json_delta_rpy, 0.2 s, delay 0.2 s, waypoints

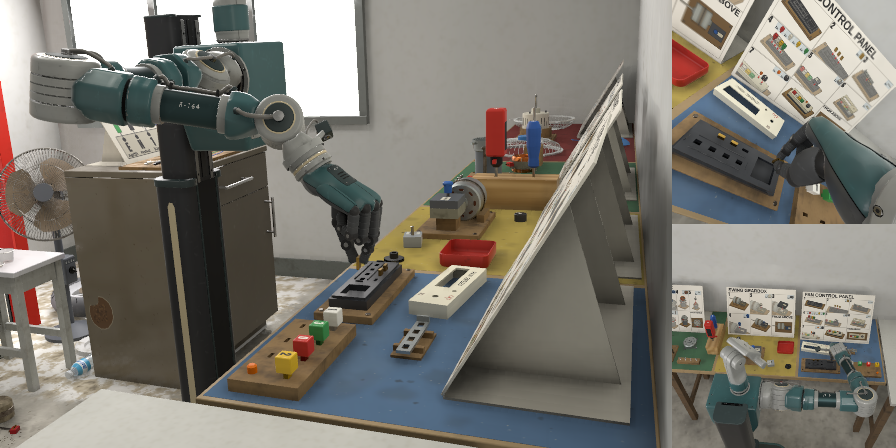R 464 -408 86, 0 1 -100, 100 -5 0, 0, tips 15 40 124, 17 54 126, 6 44 66, -10 42 58, -21 41 53. Camera 824 -1332 383, -38 89 -24, 92 38 -6

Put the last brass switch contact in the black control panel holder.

{"arm": {"position": {"x": 9.5, "y": 50.0, "z": -19.4}, "rotation": {"roll": -0.3, "pitch": -0.1, "yaw": 0.0}, "thumb": {"thumb_x": 0.2, "thumb_y": 5.4, "thumb_z": -2.0}, "index": {"index_x": 0.6, "index_y": -5.7, "index_z": -1.9}, "middle": {"middle_x": -0.1, "middle_y": -0.1, "middle_z": 1.2}, "ring": {"ring_x": 0.3, "ring_y": -0.6, "ring_z": 0.2}, "little": {"little_x": 0.3, "little_y": 0.0, "little_z": -0.1}}}
